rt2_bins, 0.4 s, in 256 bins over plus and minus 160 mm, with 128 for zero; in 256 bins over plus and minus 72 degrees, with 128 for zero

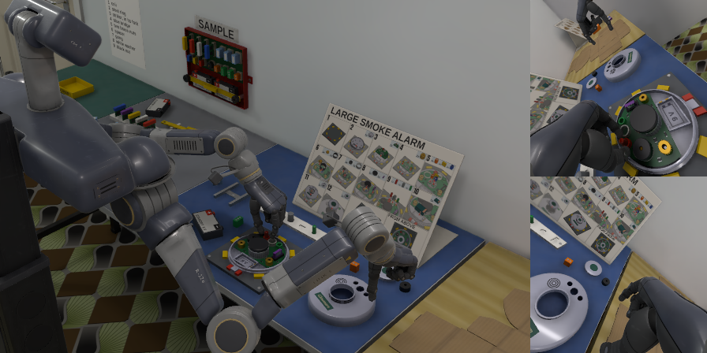R 428 -538 111, 0 0 -100, 100 0 0, 48, tips 15 3 125, 15 90 126, 6 43 74, -10 40 66, -21 39 60. L 461 -168 44, -1 0 -100, -16 99 0, 6, tips 15 -31 125, 15 -63 126, 7 -42 71, -10 -40 64, -21 -39 57. Base. Camera -545 -1124 1070, 61 59 -53, 69 -73 -1

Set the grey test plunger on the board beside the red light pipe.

0 128 128 128 128 128 128 126 128 128 128 128 128 128 128 128 128 128 128 128 128 128 128 144 131 153 127 127 131 238 128 130 128 128 127 128 128 128 130 128 128 129 128 128 129 128 128 128
